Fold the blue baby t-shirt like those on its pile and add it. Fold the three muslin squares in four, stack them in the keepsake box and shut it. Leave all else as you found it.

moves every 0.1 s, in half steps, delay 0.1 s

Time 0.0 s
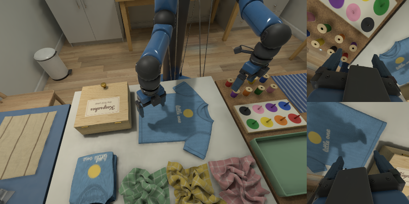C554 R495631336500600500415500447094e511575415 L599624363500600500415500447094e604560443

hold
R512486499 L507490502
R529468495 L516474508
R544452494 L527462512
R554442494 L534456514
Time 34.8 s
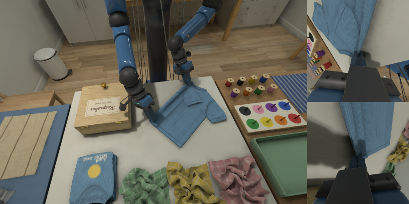C554 R495648334538586465563448442013e458579431 L546648387537586465437551558010e576577465

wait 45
R500498500500500500503 L500500500500500500503
R497498502 L497498502
R495496506 L494496505
R490494510 L490492510
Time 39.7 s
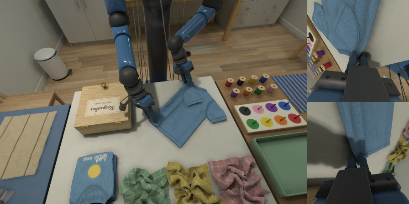C554 R495648334538586465563448442014e458579431 L545648388537586465437551558014e576577465

R487490513 L488490514
R487484513 L490484513
R490478510 L489478509
R493466508 L490466507
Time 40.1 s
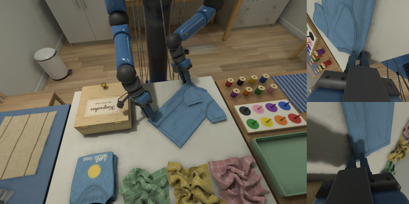C554 R493646336538586465563448442017e457579434 L543646390537586465437551558017e577577465

R493454508 L492454506
R494454505 L495454504
R498458501502500503500 L498460501503500500500
R505466496506500508500 L505468494506500505500
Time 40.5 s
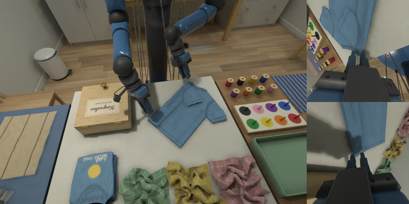C554 R491637338538586465563448442017e456579437 L541637391537586465437551558017e579577465

R511474489510500510503 L513474480510500510504
R521480479511500511500 L523478465511500511500
R529482473513500513504 L531480451513500513506
R536482465513500513500 L537482439513500513500
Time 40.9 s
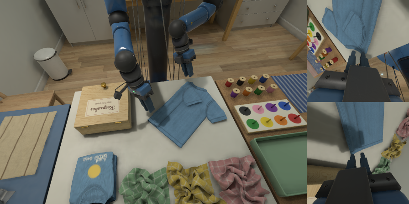C554 R494631336531590470566457439020e458579431 L544631387531590471434543562017e576577467

R541482461511500511500 L542484430511500511500
R546484458511500511500 L547484424511500511500
R548484454513500513504 L551484418511500511503
R549484452513500513500 L552486417511500511500
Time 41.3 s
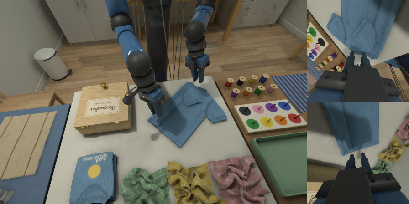C554 R502627327523595478569469435021e464576416 L553627373522595479430530565023e566579460

R552486453513500513500 L553486414511500511500
R550488454511500511500 L552486417511500511500
R546488455511500511503 L550488421511500511504
R542490460511500511500 L545490428511500511500
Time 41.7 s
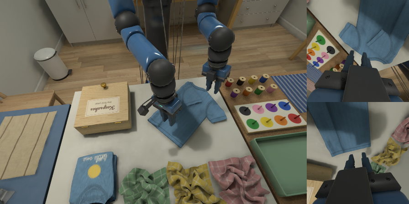C554 R513624317513598488572482433025e474567397 L565624354513599488428517567026e562578440

R538490464511500511500 L540490434511500511500
R533492470513500513500 L534490446510500513500
R526492478511500511500 L527492459510500513500
R514494489506500508500 L516494478
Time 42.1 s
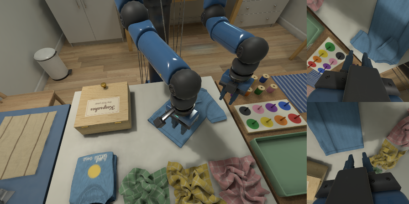C554 R522623309504600497573495432028e485553381 L574622339503600497427504569030e566574420

R503496498502500503503 L504496492501500502503
hold
hold
hold
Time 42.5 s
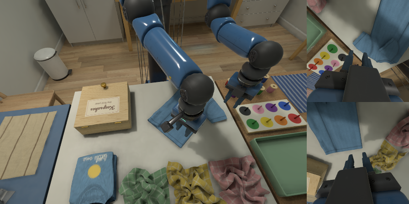C554 R524622307500600500573500432028e488547377 L576622336499600500427500569030e567572415

hold
hold
hold
hold
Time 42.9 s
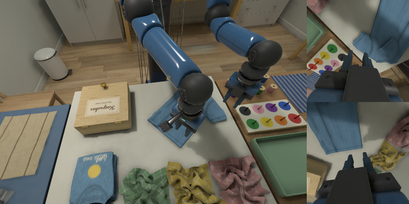C554 R524622307500600500573500432031e488547377 L576622336500600500427500569033e567572416

L498498501
hold
hold
R500500500
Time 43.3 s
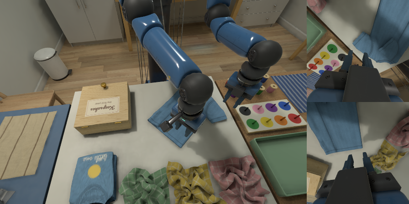C554 R524622307500600500573500432031e488547377 L576622336500600500427500569033e567572416

hold
hold
R500506500e498510501 L498506501e499508498
R498520501e498524501 L498520501e499522498
R498536501e498536501 L500536500e500534500
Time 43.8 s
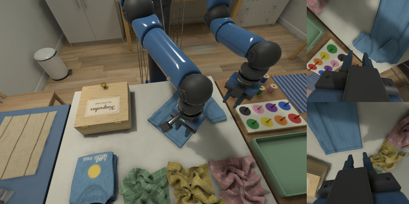C554 R524623307500600500573500432031e488548377 L576623336500600500427500569033e567572416

R500548500e502538499 L500548500e500540500
R502554499e502536496 L500552500e500542500
R502546499e502540499 L500546500e500542500
R500538500e498544501 L500540500e499542498
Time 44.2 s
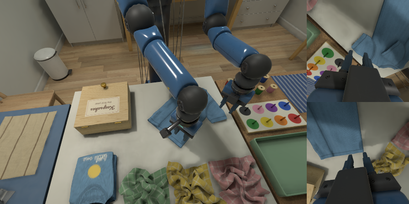C554 R524633307500600500573500432031e488555376 L576632336500600500427500569033e567581416

R498540501e498544501 L500540500e500540500
R498540501e500542500 L501540502e500540500
R500538500e500542500 L501538502e500540500
R502530499e500544503 L500530500e499540498
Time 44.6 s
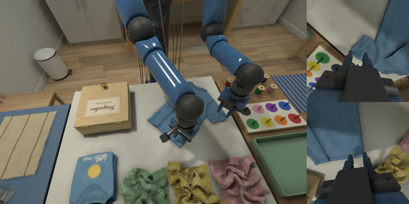C554 R524643307500600500573500432031e488565376 L576643336500600500427500569033e567590416

R500518500e498536504 L500516500e500530497
hold
hold
L498500501
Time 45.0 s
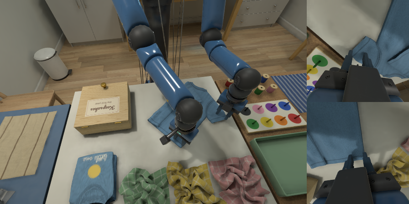C554 R524646307500600500573500432031e488572377 L576646336500600500427500569033e567596415

L498502501
hold
R500504500 L500506500
R500510500 L501512502
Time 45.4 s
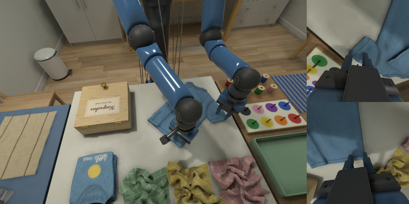C554 R524646307500600500573500432031e488571377 L576646336500600500427500569033e567596416

R500514503 L500516503
R500516503 L500518503
R498518501 L498518501
R500512500 L498514501500500500497
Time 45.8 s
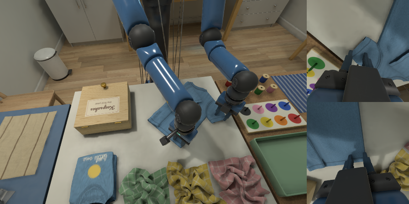C554 R524650307500600500573500432031e488571376 L576650337500600500427500569033e567596416

R498508501500500500497 L498508501500500500496
L498506501500500500509
hold
R500504500500502500494 L500506500501500502497
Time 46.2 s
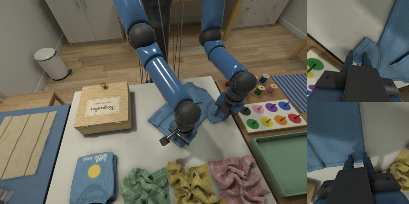C554 R524650307500600500573500432031e488570376 L576650337500600499427500569029e567596416

hold
L500506500502500499500
hold
hold
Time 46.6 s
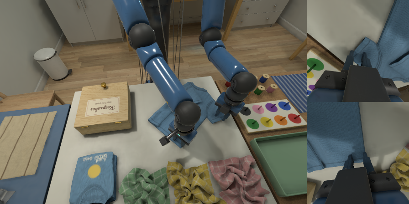C554 R524650307500600500572500431026e488570376 L576650337500600500427500569026e567596416

hold
R500504500500500500495 L500506503500500500496
hold
R498506501 L500506500501500502497
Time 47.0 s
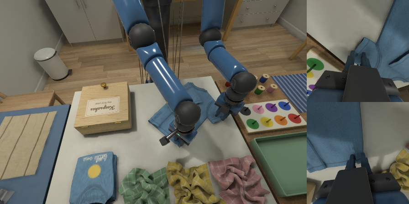C554 R524650307500600499572500431020e488570376 L576650337500600500427500569022e567596416

hold
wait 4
L501506502500500500503
hold
hold
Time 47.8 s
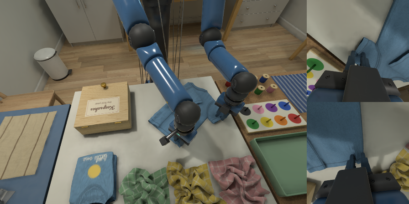C554 R524650307500600499572499431020e488570376 L576650337500600500427500569019e567596416

hold
hold
L500506500502500499497
hold
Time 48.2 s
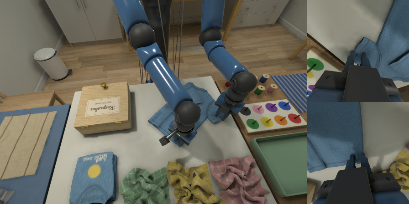C554 R524650307500600499572499431020e488570376 L576650337500600500427500569022e567596416

hold
L501506502500500500496
L501506502500500500510
L500506500501500502503
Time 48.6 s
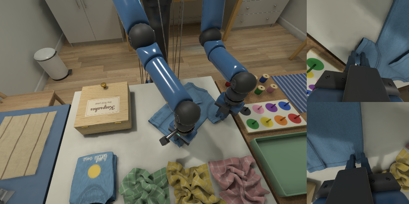C554 R524650307500600499572499431020e488570376 L576650337500600500427500569018e567596416

hold
hold
hold
hold
